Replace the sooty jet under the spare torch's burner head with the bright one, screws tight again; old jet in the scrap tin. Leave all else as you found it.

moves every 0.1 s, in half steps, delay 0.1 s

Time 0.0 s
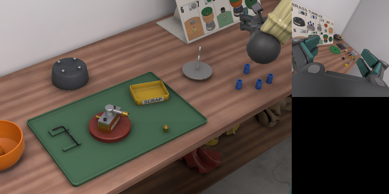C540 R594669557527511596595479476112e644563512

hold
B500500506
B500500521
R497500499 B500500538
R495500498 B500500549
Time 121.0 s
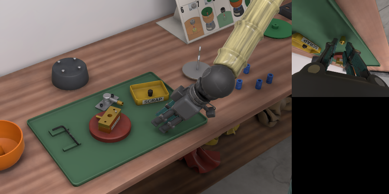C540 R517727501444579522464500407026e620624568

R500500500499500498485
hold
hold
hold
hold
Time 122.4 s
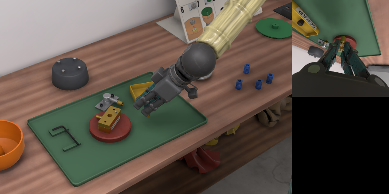C540 R498710502444580518470500405015e614613561

R400486502501490502500e443504477
R411498501501492502500e445510481
R436510502e455516487
R460516500501496502500
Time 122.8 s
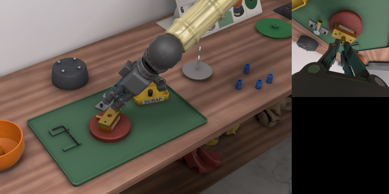C540 R479709502443581515475501403015e603615557

R482518500
R496514500
R500506500
hold
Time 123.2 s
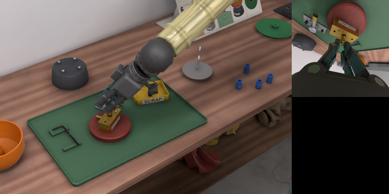C540 R476712502442580515477501403015e600617556

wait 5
R500502500
R500506500498502501500
R500510500
R500510500
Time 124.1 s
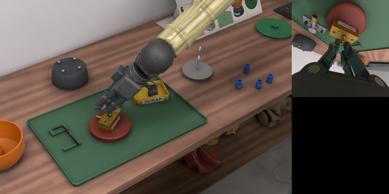C540 R476713503442580515476500403015e600618557

R500510500
R499510498
R499512498
R500512500
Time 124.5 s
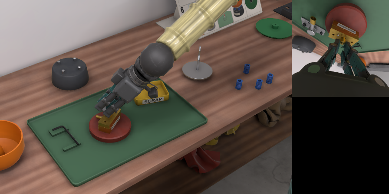C540 R476716503442580515476500403015e599619557

R502508499
R500500500
hold
hold
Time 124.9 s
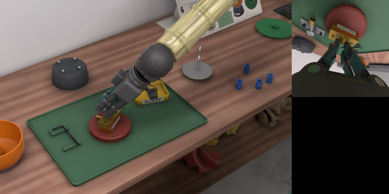C540 R476716503442580515476500403015e599619557

hold
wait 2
R502500499500500500512
hold
hold
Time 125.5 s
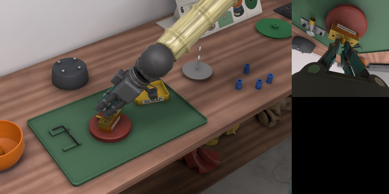C540 R476716503442580515476500403026e599619557

hold
hold
hold
R498490501
R498480505500498500500
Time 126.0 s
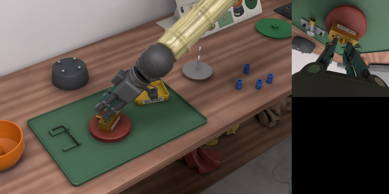C540 R476716503442580515476500403027e599619557

R499472525500494500500
R501470549500492500519
R498480575500490500500e550506528
R497496591500488500500e554522535
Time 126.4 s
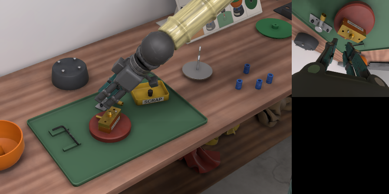C540 R476710513441580511481500402041e607617560

R498514589500488500500
R499522577501490502500
R500528552501492502500
R499530530
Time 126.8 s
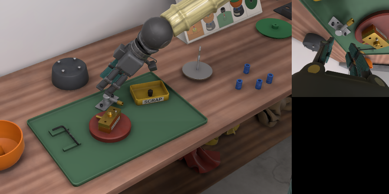C540 R476714529440580506489500401046e615623566

R499522512
R498514501500500500500
hold
hold
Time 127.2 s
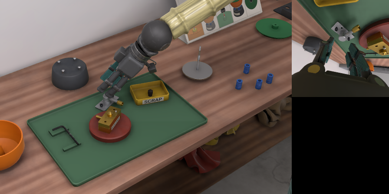C540 R476718531440580506490500401046e614625566

hold
R502500499
hold
R500500500
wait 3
R496508500500500500493
R491516500e490514503
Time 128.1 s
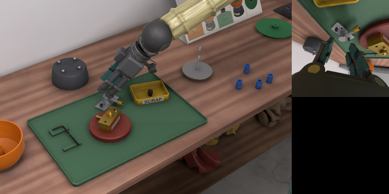C540 R476718531440580506490500401046e614625566

R487526500e483520502
R485530501e483520502
R489522501
R496512500
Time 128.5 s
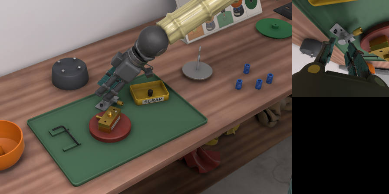C540 R473724531440580506490500401039e611629567

R500504500
R502502499
hold
hold
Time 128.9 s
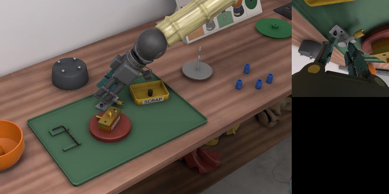C540 R473725531440580506490500401039e610630567

R500498500500500500480
hold
hold
hold
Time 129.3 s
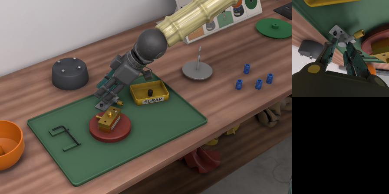C540 R473725531440580506490500401025e610630567

hold
R499500498500500500493
R499500498500500500504
hold
hold
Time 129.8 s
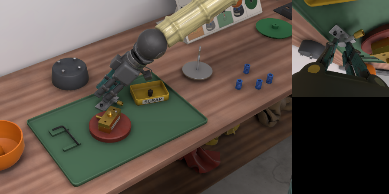C540 R473725531440580506490500401025e610629567

R500500500
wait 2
R499488498
R500474496500498500500
R502446483500494500500
R507426465500492500500e515462490
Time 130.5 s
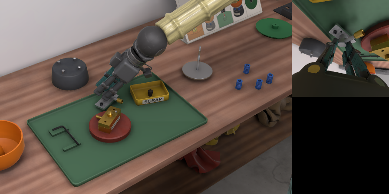C540 R473719530440580505492499400025e612626566

R508420442502490499500e511460486
R511430420500486500500e502460481
R512450406500486500500e493466481
R512470406500486500500
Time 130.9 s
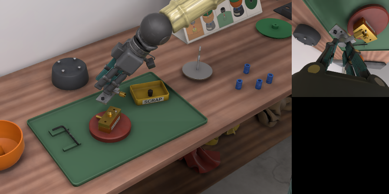C540 R476704514440580500501500400025e613617562

R509494426498488501500
R507508452498490501500
R505514475
R503512489
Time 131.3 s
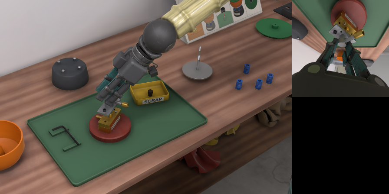C540 R477705502439579495508500400025e609616560

R500506496
hold
hold
hold
hold
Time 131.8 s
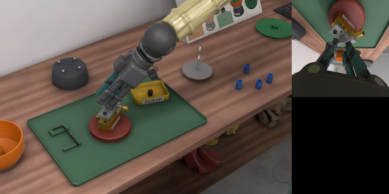C540 R477706502439579495508500400025e609616560

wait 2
R501500502
R503506501
R503510501
R502510499
R500508500500498500500e497512504
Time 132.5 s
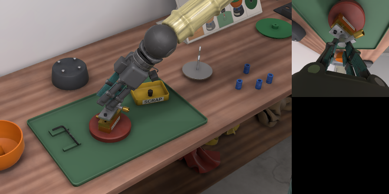C540 R477708502439579495508500400025e609617561

R500508500
R500510500
R501510497
R501510497
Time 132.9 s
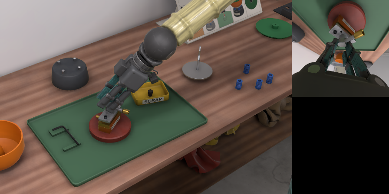C540 R477711502439579495508500400025e608619561

R500510500
R500506500
R502502499
hold
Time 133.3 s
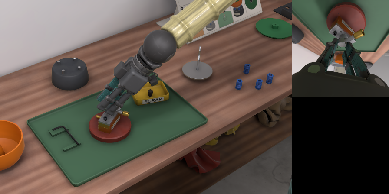C540 R477712502439579495508500400025e608619561

hold
R500498500
hold
hold
hold
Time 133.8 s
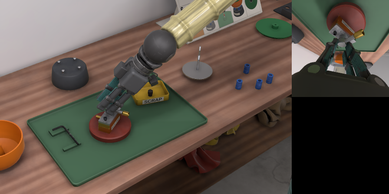C540 R477712502440579495508500400025e608619561

R500500500500500500515
hold
hold
hold
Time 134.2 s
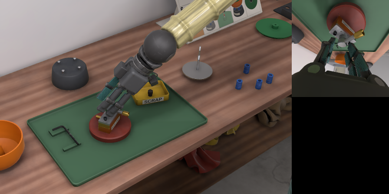C540 R477712502440579495508500400040e608619561

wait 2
R499490498
R499480498498502496500
R495472498489508488500
R489466497480512479500
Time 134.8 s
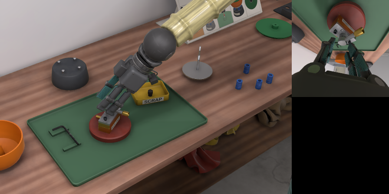C540 R477709502441581494507498400040e608617560

R484472495473518469500e478512496
R478482493468522460500e461532498
R471490492468524456500e444538491
R465494489467524454500
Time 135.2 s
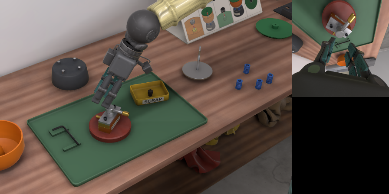C540 R473704501461590483489477403040e600622559

R461498486471526452500
R460502487473526451500e415534462
R458506488477526451500e414542459
R459510490479528450500
